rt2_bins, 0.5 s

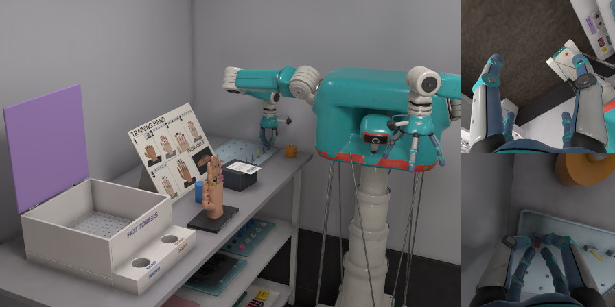R -306 -506 40, 1 -2 -100, 81 -59 2, 18, tips 0 -16 123, 15 0 123, 0 15 123, -15 0 123. L 488 147 349, 0 0 -100, 0 -100 0, 126, tips 0 73 123, 73 0 123, 0 -73 123, -73 0 123. Base. Camera 2021 205 921, -87 -33 -36, -36 93 0

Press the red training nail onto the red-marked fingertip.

0 128 128 128 128 128 128 255 128 135 128 120 128 128 128 121 128 135 128 128 128 128 128 128 128 128 0 128 128 128 128 128 128 128 128 128 128 128 128 128 128 128
